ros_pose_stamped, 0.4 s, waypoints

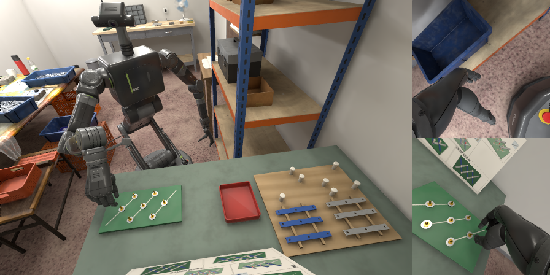R 600 -399 921, -1 0 -100, 88 -47 -1, 9, tips 15 30 125, 15 63 125, 7 44 74, -10 40 66, -21 39 59. L 103 400 347, -26 -48 -84, -57 -62 54, 96, tips 15 12 123, 21 -106 124, 4 -106 125, -13 -107 122, -28 -104 102. Base. Camera 1090 -376 1472, -59 48 -65, 67 74 -6
right_pose: {position: {x: 0.5999, y: -0.3995, z: 0.9210}, orientation: {x: -0.858, y: -0.514, z: 0.002, w: 0.003}}
right_gripper: {position: 0.0087}
right_thumb: {thumb_x: 0.0151, thumb_y: 0.0299, thumb_z: 0.1248}
right_index: {index_x: 0.0153, index_y: 0.0633, index_z: 0.1255}
right_middle: {middle_x: 0.0066, middle_y: 0.0437, middle_z: 0.0743}
right_ring: {ring_x: -0.0100, ring_y: 0.0403, ring_z: 0.0656}
right_little: {little_x: -0.0212, little_y: 0.0389, little_z: 0.0592}
left_pose: {position: {x: 0.1027, y: 0.4002, z: 0.3469}, orientation: {x: 0.900, y: -0.330, z: -0.043, w: 0.282}}
left_gripper: {position: 0.0960}
left_thumb: {thumb_x: 0.0151, thumb_y: 0.0120, thumb_z: 0.1231}
left_index: {index_x: 0.0211, index_y: -0.1057, index_z: 0.1242}
left_middle: {middle_x: 0.0040, middle_y: -0.1062, middle_z: 0.1253}
left_ring: {ring_x: -0.0125, ring_y: -0.1069, ring_z: 0.1215}
left_little: {little_x: -0.0281, little_y: -0.1044, little_z: 0.1022}
base: {forward: 0.0000, left: 0.0000, turn_left: 0.000}

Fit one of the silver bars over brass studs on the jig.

right_pose: {position: {x: 0.5999, y: -0.3998, z: 0.9211}, orientation: {x: -0.858, y: -0.513, z: 0.002, w: 0.003}}
right_gripper: {position: 0.0549}
right_thumb: {thumb_x: 0.0150, thumb_y: -0.0013, thumb_z: 0.1254}
right_index: {index_x: 0.0173, index_y: 0.0948, index_z: 0.1267}
right_middle: {middle_x: 0.0040, middle_y: 0.0666, middle_z: 0.1146}
right_ring: {ring_x: -0.0120, ring_y: 0.0547, ring_z: 0.1049}
right_little: {little_x: -0.0212, little_y: 0.0429, little_z: 0.0853}
left_pose: {position: {x: 0.1029, y: 0.4001, z: 0.3469}, orientation: {x: 0.900, y: -0.330, z: -0.043, w: 0.281}}
base: {forward: 0.0002, left: 0.0000, turn_left: 0.000}
